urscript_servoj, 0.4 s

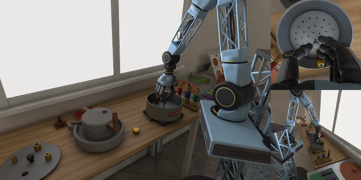R joints 45 11 6 141 5 27 -76, 375 -235 130, 5 4 -100, 84 54 6, 24, tips 0 -23 176, 30 15 176, 0 24 179, -30 15 176. Torso joints 524. Camera 361 797 657, 19 -89 -42, -98 -21 2
servoj([0.7861, 0.1964, 0.1107, 2.4690, 0.0860, 0.4683, -1.3230])
rq_move(215)
set_thumb([0.000, -0.023, 0.176])
set_index([0.030, 0.015, 0.176])
set_middle([0.000, 0.024, 0.179])
set_ring([-0.030, 0.015, 0.176])
set_torso([0.524])

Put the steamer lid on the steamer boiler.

servoj([0.7681, 0.1140, 0.1173, 2.4408, 0.0856, 0.5790, -1.2918])
rq_move(168)
set_thumb([0.000, -0.040, 0.176])
set_index([0.030, 0.037, 0.178])
set_middle([0.000, 0.038, 0.179])
set_ring([-0.030, 0.036, 0.178])
